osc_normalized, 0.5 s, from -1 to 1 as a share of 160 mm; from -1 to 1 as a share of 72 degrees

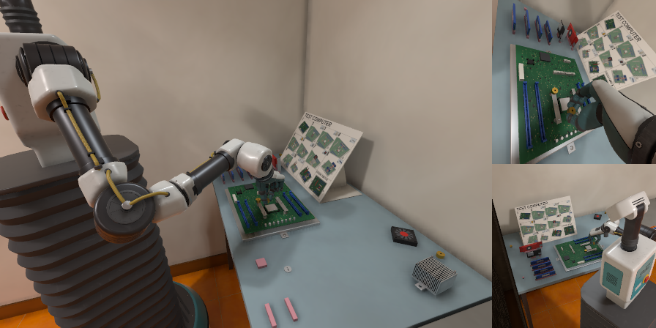R 433 -367 93, 3 1 -100, 91 41 3, 9, tips 15 35 124, 23 58 125, 7 59 126, -10 43 56, -22 42 51. Base. Camera -21 -825 510, 58 71 -41, 76 -65 -6

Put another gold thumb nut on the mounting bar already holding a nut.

[-0.066, -0.015, -0.096, -0.001, -0.001, 0.020, 1.00, 0.000, 0.000, 0.000, 0.000, 0.000, 0.000, 0.000, 0.000, 0.000, 0.000, 0.000, 0.000, 0.000, 0.000, 0.000, 0.000, 0.000, 0.000]
